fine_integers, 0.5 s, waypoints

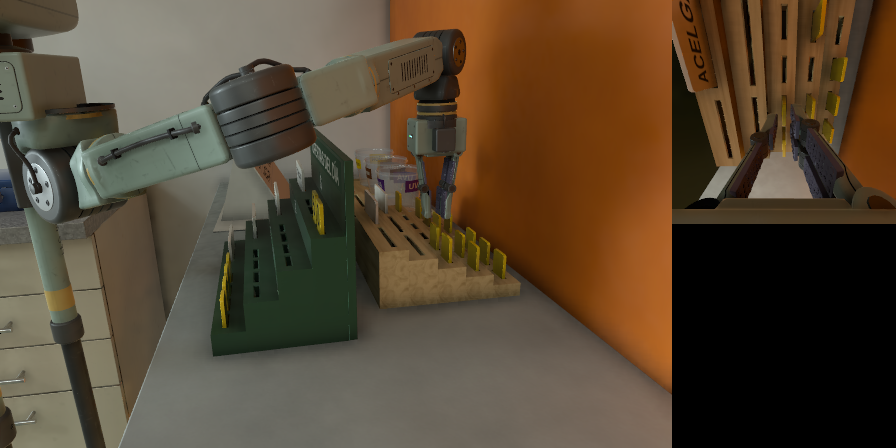R 778 16 130, 1 0 -100, 100 -1 1, 16. Base. Camera 504 -763 359, 13 95 -30, 99 -14 -4
77828,1604,13017,22260,22092,44,1597,0,0,0

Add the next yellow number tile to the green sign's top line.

77872,1594,10194,22302,22129,-57,1600,-7,15,-3
